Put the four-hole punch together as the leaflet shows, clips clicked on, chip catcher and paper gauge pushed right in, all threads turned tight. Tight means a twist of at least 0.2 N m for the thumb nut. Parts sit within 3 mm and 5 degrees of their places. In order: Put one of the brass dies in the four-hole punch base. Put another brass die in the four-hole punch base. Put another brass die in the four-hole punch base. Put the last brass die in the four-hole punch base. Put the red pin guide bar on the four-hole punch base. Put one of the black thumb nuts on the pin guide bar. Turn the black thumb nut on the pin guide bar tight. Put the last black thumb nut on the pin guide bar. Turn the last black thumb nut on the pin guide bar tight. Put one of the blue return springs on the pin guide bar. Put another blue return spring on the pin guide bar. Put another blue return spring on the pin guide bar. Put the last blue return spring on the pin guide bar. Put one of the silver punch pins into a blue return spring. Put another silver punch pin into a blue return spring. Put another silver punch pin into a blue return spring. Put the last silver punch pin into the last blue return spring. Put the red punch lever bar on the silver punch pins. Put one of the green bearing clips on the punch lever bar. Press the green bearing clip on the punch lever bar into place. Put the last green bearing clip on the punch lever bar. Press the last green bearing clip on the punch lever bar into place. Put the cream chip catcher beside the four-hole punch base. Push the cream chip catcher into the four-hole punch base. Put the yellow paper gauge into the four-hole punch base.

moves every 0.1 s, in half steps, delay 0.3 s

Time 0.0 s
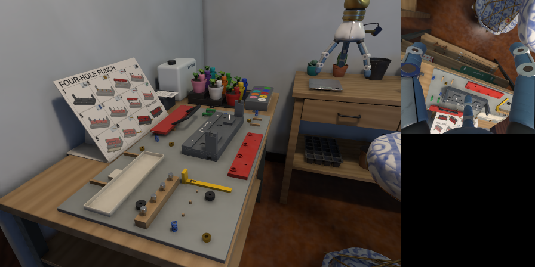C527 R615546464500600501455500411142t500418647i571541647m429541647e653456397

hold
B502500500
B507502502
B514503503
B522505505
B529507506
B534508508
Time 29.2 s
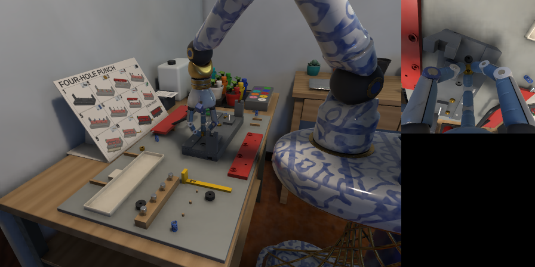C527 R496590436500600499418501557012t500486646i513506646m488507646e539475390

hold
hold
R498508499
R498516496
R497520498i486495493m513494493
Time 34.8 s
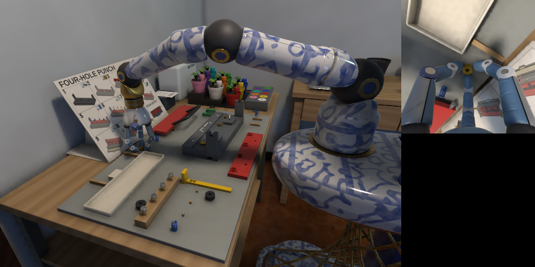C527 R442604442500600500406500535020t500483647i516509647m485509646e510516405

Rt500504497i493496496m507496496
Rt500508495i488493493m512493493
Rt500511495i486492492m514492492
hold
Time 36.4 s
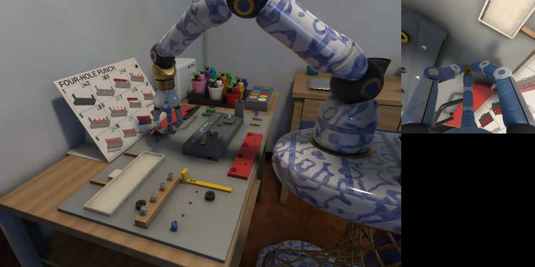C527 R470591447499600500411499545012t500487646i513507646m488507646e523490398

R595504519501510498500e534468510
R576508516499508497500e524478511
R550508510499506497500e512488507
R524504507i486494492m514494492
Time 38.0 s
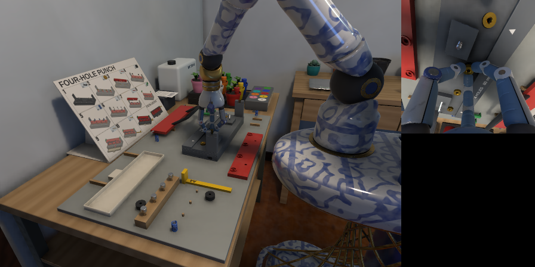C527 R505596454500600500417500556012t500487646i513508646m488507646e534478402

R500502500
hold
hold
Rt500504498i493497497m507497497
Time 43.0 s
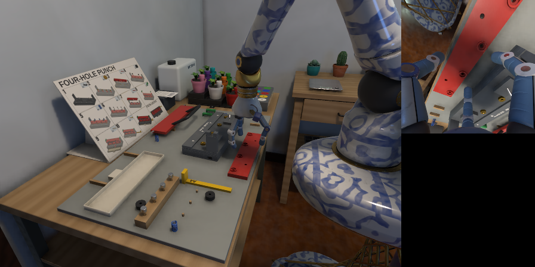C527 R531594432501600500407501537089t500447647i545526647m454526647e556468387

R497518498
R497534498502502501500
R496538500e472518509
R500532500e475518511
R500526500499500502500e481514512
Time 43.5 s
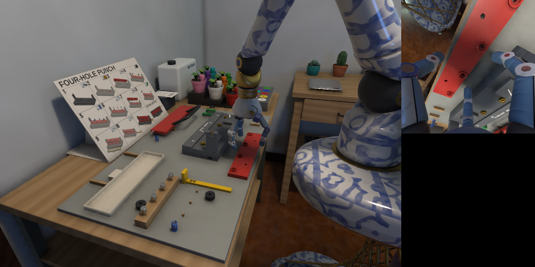C527 R530597432501600500407501537089t500447647i545526647m454526647e553470389

R500520500
hold
R501502498
hold
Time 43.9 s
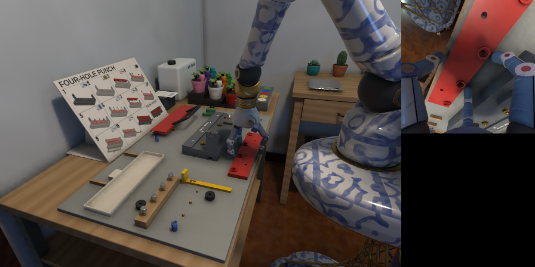C527 R530604432500600500407500538089t500447647i545526647m454526647e549473391

hold
R500502500t500511500i491495500m510495500
Rt500517500i488493499m513493499
Rt500517500
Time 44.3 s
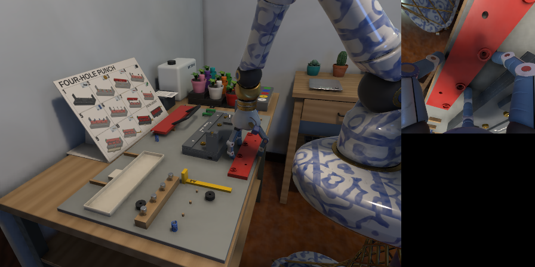C527 R530604432499600500407499538090t500447647i545526647m454526647e549473391

Rt500518499i496496500m504496500
Rt500520497i501496500m499496500
Ri504495500m497496500
Rt500517496i505494500m495495500
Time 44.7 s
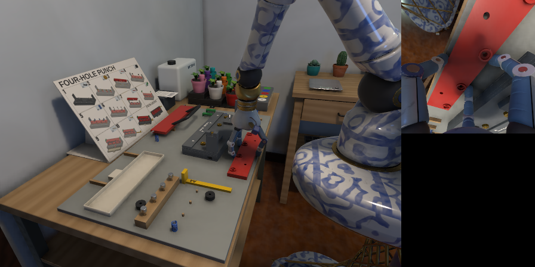C527 R530604432499600500407499538075t500456648i538525647m461525646e549473391

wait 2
R497484501
R497464501
R497442505
R494422510
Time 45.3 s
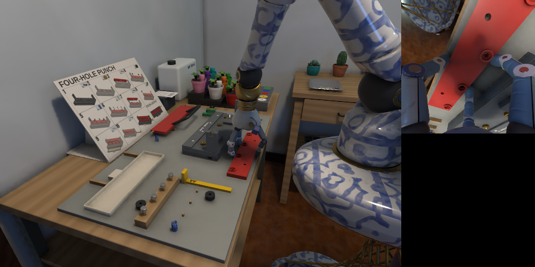C527 R531604432500600500407500538077t500457648i540526647m459527646e549473391

R485412522
R477410533
R469412547501502498500
R462420559501504498500e494504503
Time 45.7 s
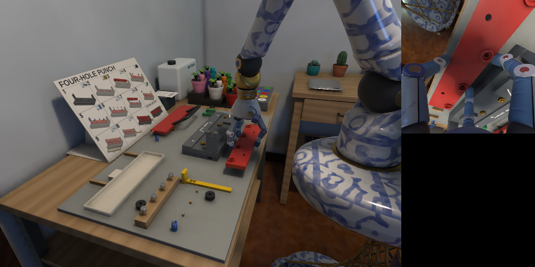C527 R529594433499600500407499538079t500458648i541527647m457528647e556468387

R454438568500504500500
R448456576
R448488581500502500500
R450520575500504500500
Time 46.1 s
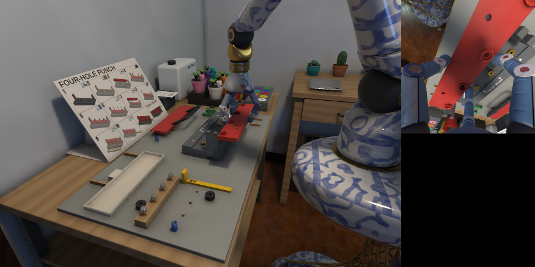C527 R524576442500600500408500539079t500459648i542527647m457528647e561466387

R461548556
R477564537
R490562517
R496550507e476524510
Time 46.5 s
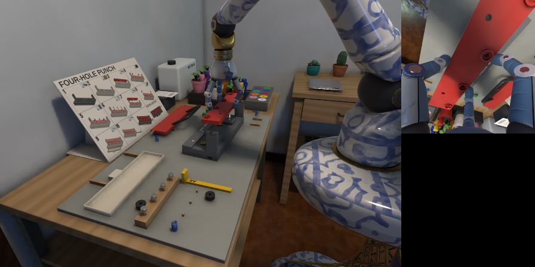C527 R513573458501600499409501541079t500459648i542527647m457528647e549474395

R499526502
hold
hold
R501496498
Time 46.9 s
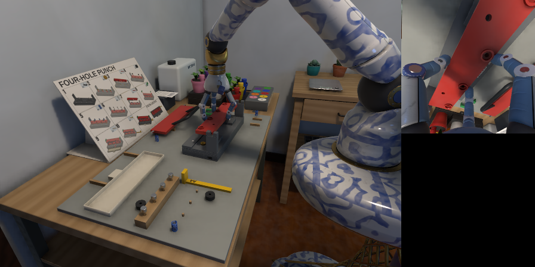C527 R510585463500600499409500541079t500459648i542527647m457528647e541482400

hold
hold
R506500497499502502500
R510502494
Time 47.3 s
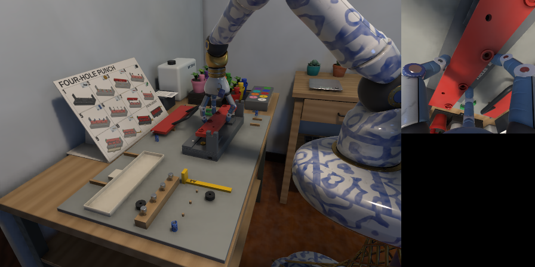C527 R510587463500600500409500541079t500459648i542527647m457528647e540482400

R509502496499500502500
R503502499
R500504500
R500504500
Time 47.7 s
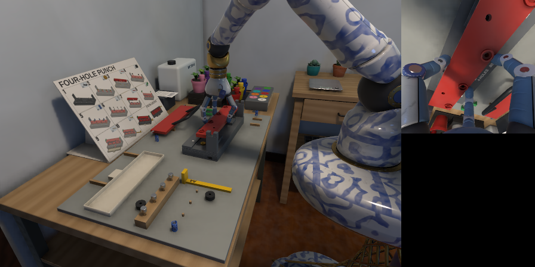C527 R511587463499600499409499542079t500459648i542527647m457528647e541482400

R500506500
R500508500
R500510500
R501512498
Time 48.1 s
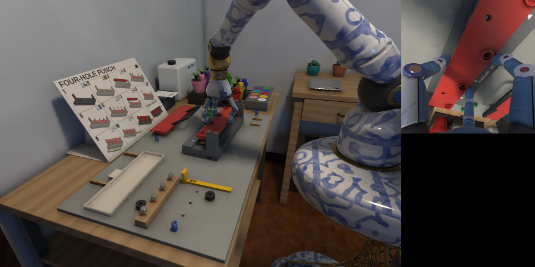C527 R511589463499600499409499542079t500459648i542527647m457528647e541482401

R500514500
R500512500
R502506501
hold
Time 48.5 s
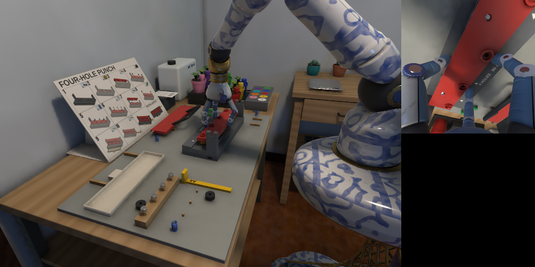C527 R511592462499600499409499542079t500459648i542527647m457528647e540483402

hold
R500502500t500511498i500496500m500496500
Rt500504499i500498500m500498500
Rt500499500i501500500m499500500
Rt500499500i502500500m499500500
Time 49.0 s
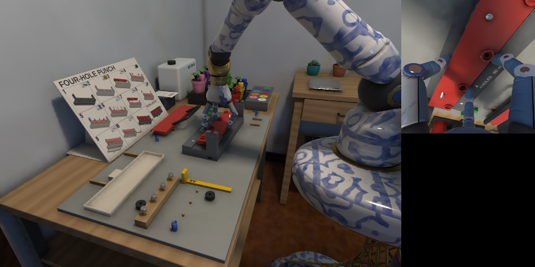C527 R511593463499600499409499542079t500459648i542528647m457528647e539484402

Rt500498500i503501500m498501500
Rt500498500i503501500m497501500
Rt500493499i506502500m494502500
Rt500491499i505501500m494501500
Rt500493499i503499500m497499500
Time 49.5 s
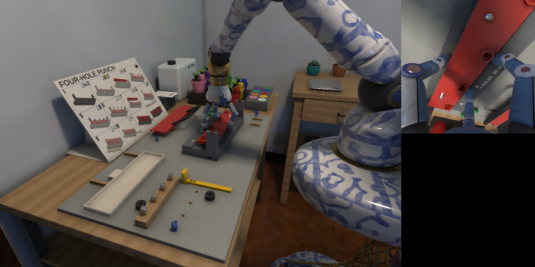C527 R511594463499600499409499542084t500456648i544529647m456529647e539484402

Ri500498500m500498500
Ri498497500m503497500
Rt500501500i497497500
hold
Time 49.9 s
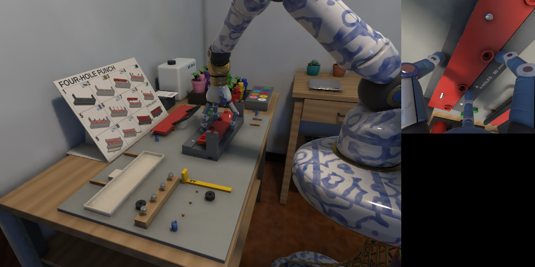C527 R511594463499600499409499542093t500447647i548528647m452529647e539484402

Ri497498499m502498500
Ri497498499m502497500
Ri498497499m503497500
Ri499498500
hold
R501496498
R501480498
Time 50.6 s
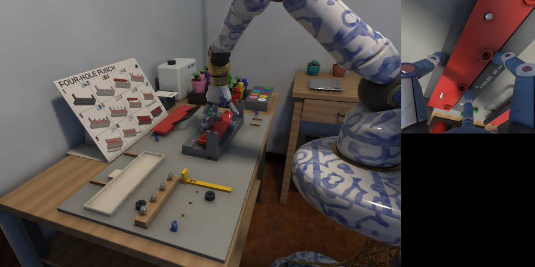C527 R511594463499600499409499542089t500448647i545526646m454527647e539484402

R502464501m501498500
R502470501
Ri501500500
Rm500501500
Ri501501500
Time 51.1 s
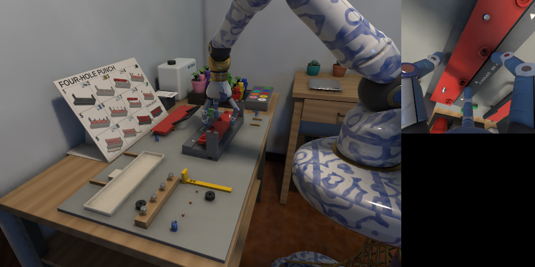C527 R511589463498600499409499542087t500448647i544525646m455526647e541482401

R500496496500498500500t500503500i497499500m503499500
R497478480500490500500t500508500i492496500m507496500
R495458460502478501500t500512500i489494500m510494500
R493446436502464501500t500512500i490494500m510494500
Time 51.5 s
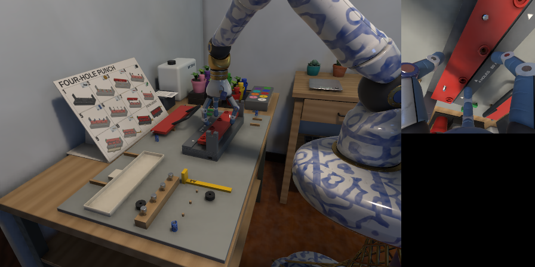C527 R511589463499600499409499542087t500448647i545525646m455526647e541482401

R490444416500452500500t500512500i490494500m510494500e548456447
R488454404499444497500t500512500i490494500m511494500
R488468395499440497500t500512500i490494500m511494500
R487484394501440498500t500503499i497498499m503498499
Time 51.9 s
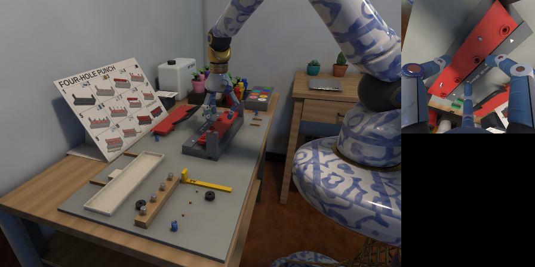C527 R510580453498600500403498523063t500461647i534520646m465520647e547475395

R488496392500438500500t500510497i488493496m512493496
R487508389498438499500t500503500i497498500m503498500
R489516393498440499500t500505499i494497498m507496498
R487526396498440499500t500511496i486493494m514492494
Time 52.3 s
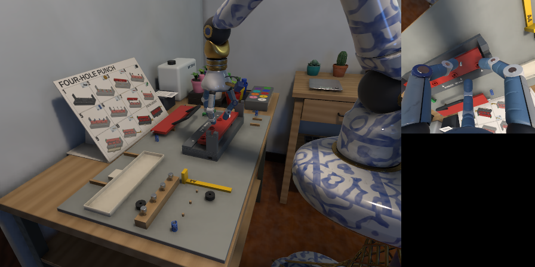C527 R507574431499600501402499480042t500472646i525514646m475515646e557468386

R487534396498440499500t500501500i500500501m501500500e496504470
R489542397498442499500t500505498i494496498m506496498
R488546399500444500500t500492503i508505504m491505504
R489550406500446500500m493504503
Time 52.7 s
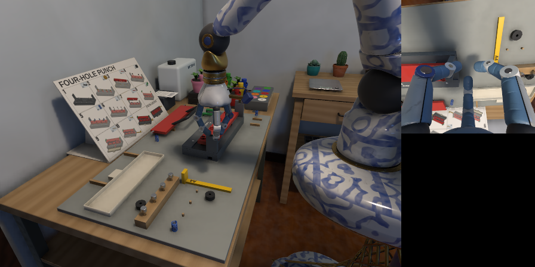C527 R504578408500600500420500440017t500482643i514508642m486508642e562465381

R489552413498450499500i507504503
R492546429498458499500
R496538447497470501500
R498520471499484502500
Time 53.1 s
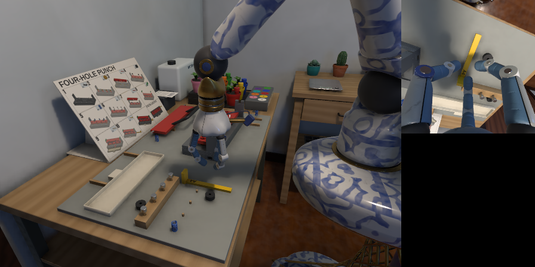C527 R501589387500600500451501413030t500476646i519512646m480511646e558468374

R499506490
hold
hold
hold
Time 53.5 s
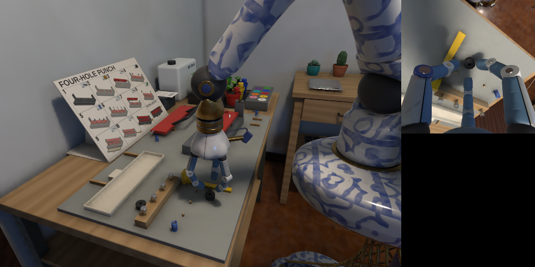C527 R500595377500600500468500405034t500475646i522512646m479512646e554472370

hold
R497512498
R493526496
R493532496
R498528499
R502522501
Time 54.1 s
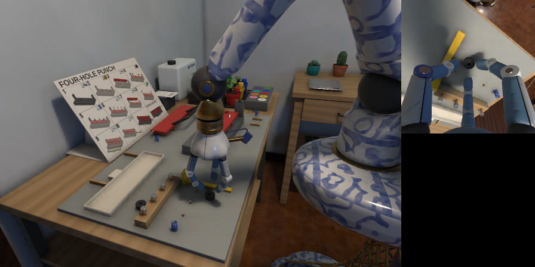C527 R500596377500600500468500405034t500475646i522512646m479512646e553472370

R502518501e490510494
R500510500e493506492
hold
hold
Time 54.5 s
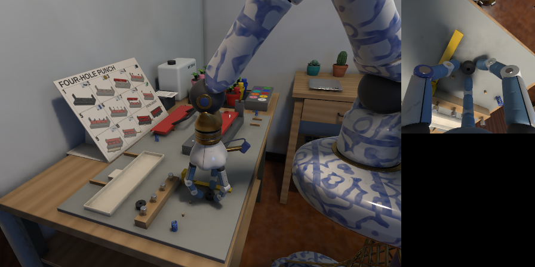C527 R499602377500600500468500405034t500475646i522512646m479512646e548476369

hold
Rt500504500i496498500m504498500
hold
Rt500504500i496498500m504498500
Rt500504500i496498500m504498500
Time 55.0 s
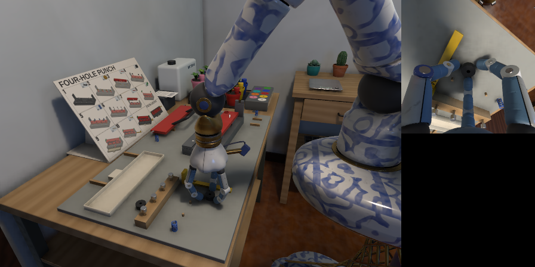C527 R499603377500600500468500405034t500475646i522512646m479512646e548476369

Rt500504500i496498500m504498500
Rt500504500i496498500m504497500
Rt500502499i497498498m503498498
Rt500506497i491495495m509495495
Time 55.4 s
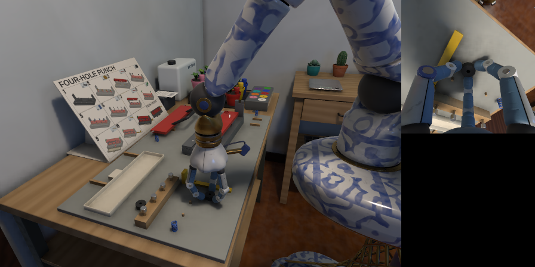C527 R499603377500600500468500405025t500480646i517510646m483510646e548476369

Rt500511494i485491491m514492491
Rt500512494i484491491m516491491
R501486503m515492492
R502464505500498500500
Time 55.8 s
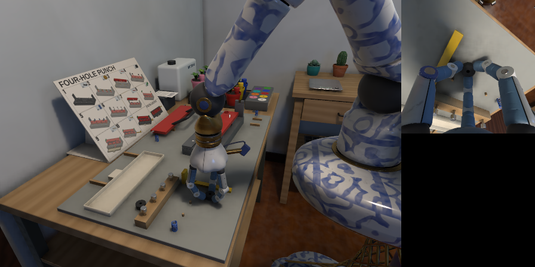C527 R499603377500600500468500405020t500482646i516509646m484509646e548476369

R506442522500496500500
R510430547500494500500
R516428573500492500500
R519434589500490500500
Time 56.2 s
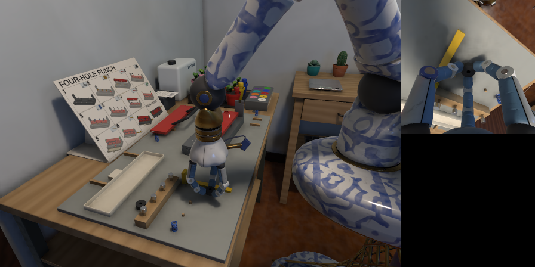C527 R499598378500600500469500405019t500482646i516509646m485508645e550474369

R521442597499488497500
R522452600499488497500
R523458602500488500500
R523462605502488501500e520492530
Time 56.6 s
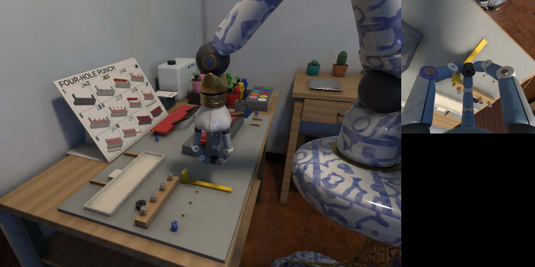C527 R503584394500600500475499403019t500482646i516509646m485508645e560466378

R525468606501488498500
R524474608501488498500
R523480610500488500500
R524486608500488500500
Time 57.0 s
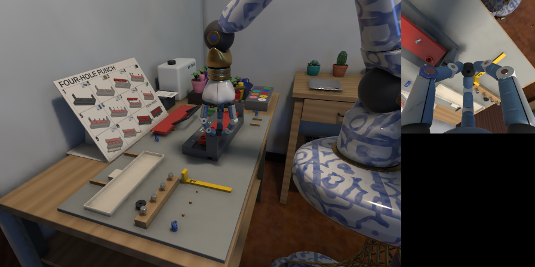C527 R508575416500600499484499401019t500482646i516509646m485508645e566463386

R525494611502486501500i484491491m514493493
R524500612502486501500
R523510610503488499500
R525520611501488498500e464528551
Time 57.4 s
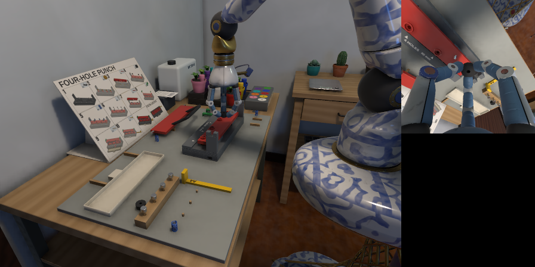C527 R514571439500600499493499400019t500482646i516509646m485508645e566464394

R523534605500488500500e464534555
R523546598502488501500e467538562
R520552583502490501500e474538559
R515550563502492501500
